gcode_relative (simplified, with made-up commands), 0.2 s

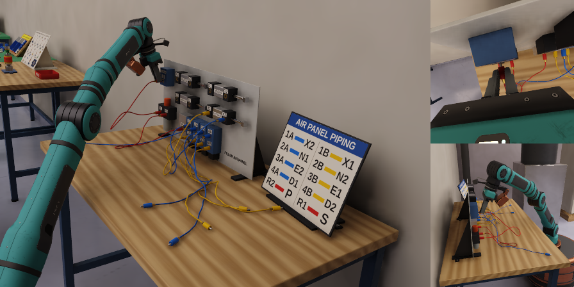R 681 734 272, 36 8 -93, 21 -98 0, 13. Base. Camera 193 -1059 617, 38 87 -32, 92 -38 5

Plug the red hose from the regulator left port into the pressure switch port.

G91 G1 X4.1 Y1.6 Z0.1 A0.0 B0.0 C0.0 S0.2
